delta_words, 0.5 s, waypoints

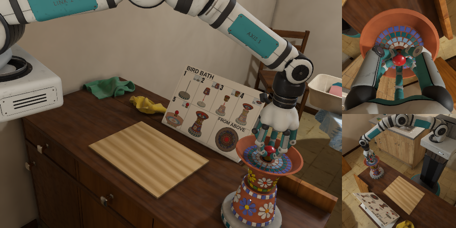R 324 511 725, 0 100 0, 75 0 -67, 26, tips 0 -21 146, 20 -7 146, 13 17 146, -12 17 146, -20 -6 146. Base. Camera 1591, 4 50 87, 100 -8 0

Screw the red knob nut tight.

R up 1 away 1 cw 61 close 15t500529481i464513471m474469468r521466468l538510470 B500500500
